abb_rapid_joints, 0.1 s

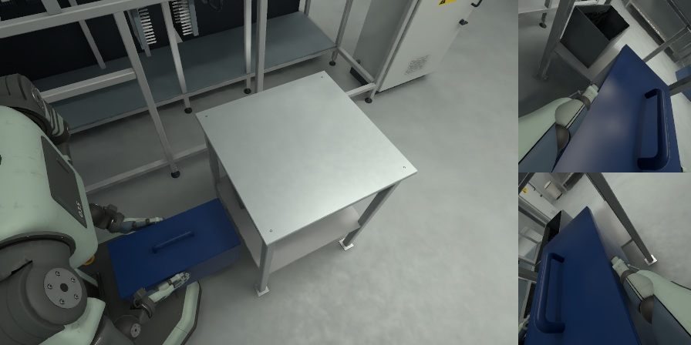R joints 22 38 44 100 -72 14 -33, 188 -56 228, 21 96 -19, 75 -29 -59, 25, tips 46 88 62, 23 121 81, 4 130 84, -15 122 82. L joints -3 39 80 101 -58 7 -46, 195 33 232, 34 -92 -18, -73 -38 57, 25, tips 46 -87 62, 22 -120 81, 3 -130 84, -15 -123 81. Torso joints 528. Camera 296 -414 1172, 27 47 -84, 89 -46 3
T_ROB_R: MoveAbsJ [21.8,37.8,44.0,99.5,-71.7,14.2,-33.5], vmax, fine, tool0;
T_ROB_R: g_MoveTo 25.1;
T_ROB_R: Set_thumb [46.5,87.8,61.9];
T_ROB_R: Set_index [22.6,121.0,81.1];
T_ROB_R: Set_middle [3.7,130.0,84.2];
T_ROB_R: Set_ring [-14.7,121.9,81.7];
T_ROB_L: MoveAbsJ [-3.2,39.3,79.9,100.7,-58.1,6.9,-46.5], vmax, fine, tool0;
T_ROB_L: g_MoveTo 25.4;
T_ROB_L: Set_thumb [46.3,-87.1,62.3];
T_ROB_L: Set_index [22.4,-120.5,80.9];
T_ROB_L: Set_middle [3.4,-129.9,84.3];
T_ROB_L: Set_ring [-15.2,-122.7,80.5];
Set_torso [527.8];

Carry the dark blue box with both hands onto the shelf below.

T_ROB_R: MoveAbsJ [24.1,36.3,43.1,99.7,-69.0,9.6,-32.6], vmax, fine, tool0;
T_ROB_R: g_MoveTo 9.9;
T_ROB_R: Set_thumb [46.8,88.3,62.3];
T_ROB_R: Set_index [25.6,103.0,96.1];
T_ROB_R: Set_middle [10.2,99.3,105.8];
T_ROB_R: Set_ring [-11.7,109.4,93.7];
T_ROB_L: MoveAbsJ [-1.0,38.4,78.5,101.0,-54.6,3.0,-45.2], vmax, fine, tool0;
T_ROB_L: g_MoveTo 10.0;
T_ROB_L: Set_thumb [48.3,-86.1,62.3];
T_ROB_L: Set_index [22.4,-110.5,90.9];
T_ROB_L: Set_middle [10.4,-101.7,105.5];
T_ROB_L: Set_ring [-10.7,-95.7,100.5];
Set_torso [503.2];
